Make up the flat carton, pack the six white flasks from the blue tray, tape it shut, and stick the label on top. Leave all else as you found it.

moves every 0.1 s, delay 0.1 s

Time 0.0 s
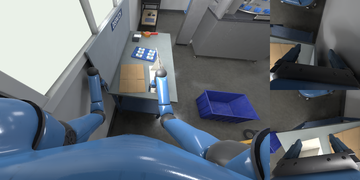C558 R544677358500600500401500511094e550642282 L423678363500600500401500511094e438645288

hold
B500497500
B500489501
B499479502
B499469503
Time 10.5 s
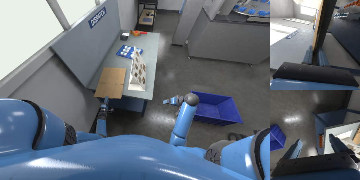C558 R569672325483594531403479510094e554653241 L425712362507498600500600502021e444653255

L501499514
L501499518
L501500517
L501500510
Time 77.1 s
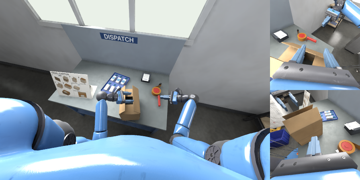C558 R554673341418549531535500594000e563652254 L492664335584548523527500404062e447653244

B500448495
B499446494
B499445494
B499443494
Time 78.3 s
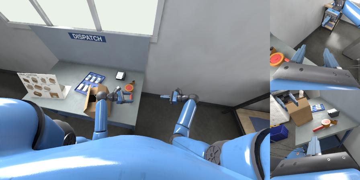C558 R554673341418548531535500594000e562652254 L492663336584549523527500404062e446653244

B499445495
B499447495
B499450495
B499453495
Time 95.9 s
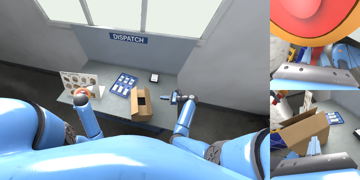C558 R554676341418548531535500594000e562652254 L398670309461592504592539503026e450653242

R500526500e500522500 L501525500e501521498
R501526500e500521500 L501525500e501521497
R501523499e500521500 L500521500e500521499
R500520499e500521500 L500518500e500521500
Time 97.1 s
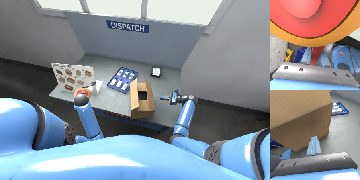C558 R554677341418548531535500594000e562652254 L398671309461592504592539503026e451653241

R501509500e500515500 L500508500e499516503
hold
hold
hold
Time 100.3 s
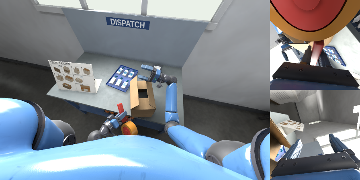C558 R506616361404482521517402496093e556647272 L482655301561533572433570525026e444620180

L531454481529520494500
L527456483530518494500
L526458484531517494500
L526461485531517494500
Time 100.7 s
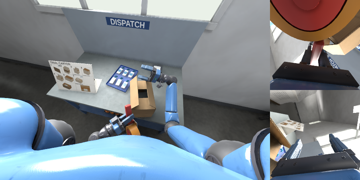C558 R506616361404482521517402496093e556647272 L496636292582499557452552570026e435620182

L526464485531517495500
L529466484531516495500
L532468483531516494500
L535469480530517493500
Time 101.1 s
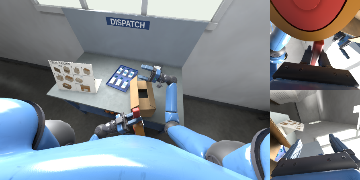C558 R506616361404482521517402497093e556647272 L508620285592471527476513596026e424631196

L532474480526515493500
L518486488515508496500
R500499499 L505495496
L500499499
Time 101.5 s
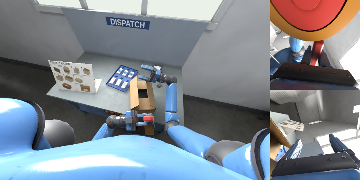C558 R506616361404482521517402497093e556647271 L520610278591458495495478597026e422643215

hold
hold
hold
L500500501499500500500
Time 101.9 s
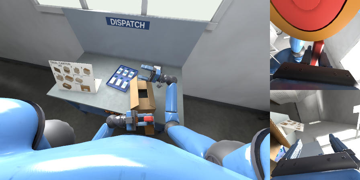C558 R506616361404482521517402496093e556647272 L520610278591459496495478597026e422643215

L500500501
hold
hold
hold
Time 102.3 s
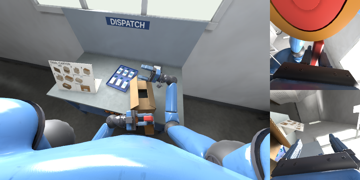C558 R506616361404482521517402497093e556647272 L520610279591459496495479598026e422643215

hold
R500497500e500496500 L500495500e500497501
R500490500e500490500 L500489500e500490501
R500485499e500485500 L500485499e500485501
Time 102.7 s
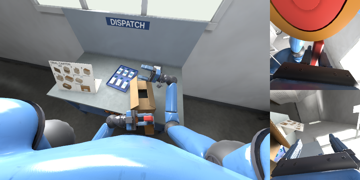C558 R506616361404482521517402497093e556647272 L520610279591459496495479598026e422643215

R500487499e500486499 L500486499e500486501
R500493499
R500498500 L500498500
hold
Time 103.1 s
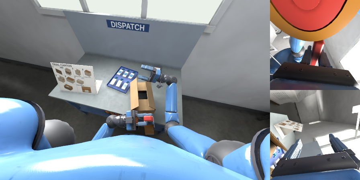C558 R506616361404482521517402497093e556647272 L520610279591459496495479598026e422642215

hold
hold
R500510499 L502509500499498508500
R500518500 L503518500499496516500
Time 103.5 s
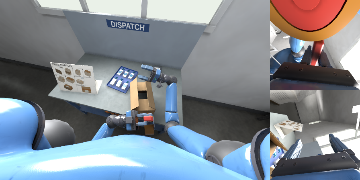C558 R506616361404482521517402496093e556647272 L520610279592461496495479598026e422643215

R500513500 L501513501500497511500
L500503501500499503500
hold
hold
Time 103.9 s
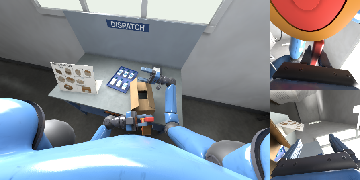C558 R506621361404482521517402496093e556648271 L521615279596473500494479598026e422641212

L500499499
hold
R499499499
hold
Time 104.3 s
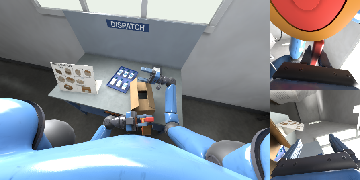C558 R506621361404482521517402497093e556648271 L521615279596473500494479598026e421641212

hold
hold
R492512499 L501499501
R486525499500500499500
R492528499500500497500 L500499501
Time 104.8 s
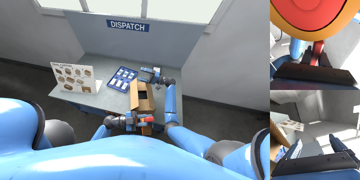C558 R505623361404482521517402497093e556648270 L521615279596473500494479598026e421641212

R501525500499500495500 L499499501500500501500
R506526501498500492500 L500499502
R507529502497500488500 L501500503
R502530502497500486500 L501506506501500500500
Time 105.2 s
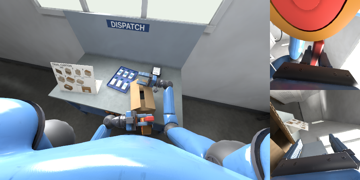C558 R504634361403490521510401498092e556648270 L521615280597474500495479598026e423641212

R497529502497500485500 L499511510
R496526502497500487500 L498507511501500499500
R497520501498500491500 L499502511501500500500
R498512500 L500500511
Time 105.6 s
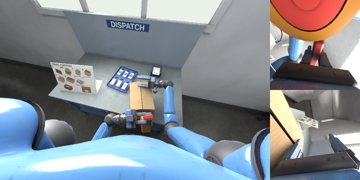C558 R504646362403511521489401502092e555648271 L520619284596474499495478597026e427643214

L500500510
L500499507
hold
hold
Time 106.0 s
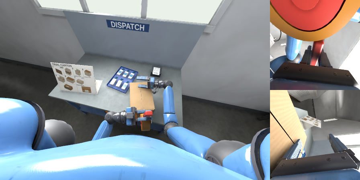C558 R503647362403513521487401502092e555648271 L520619286597474500495481598026e428644216

R500504500 L500499503
L500497503
L500489504504499500500
L500481506503499500500
L500478507502500500500
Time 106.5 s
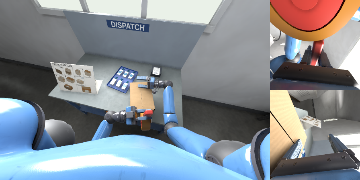C557 R503647362403513521487401501092e555648271 L520616287597474500495482598026e429645216

L500477507502500499500
L500481508501499499500
L500486509501499500500
L499489510500499500500
